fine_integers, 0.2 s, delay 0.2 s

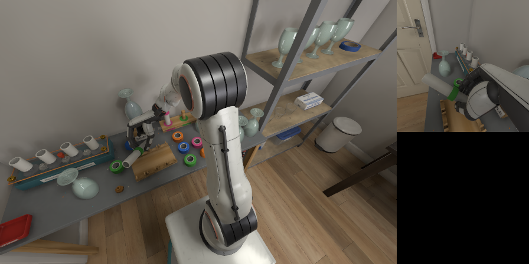R 508 188 156, -40 29 -87, 57 82 1, 26, tips 21 42 176, 33 90 178, 9 90 178, -14 60 80, -31 59 72. Base. Camera 11 123 763, 58 -28 -76, -44 -90 0
50787,18756,15608,-7863,-25200,-2279,2600,2149,4242,17590,3347,8971,17776,920,8975,17759,-1448,5994,7969,-3118,5935,7212,0,0,0

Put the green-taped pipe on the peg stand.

51012,16387,17099,-10147,-22283,-3073,1148,2635,8434,15888,3054,6827,17018,724,6833,16807,-1447,5961,7974,-3045,5897,7240,-2,2,-1
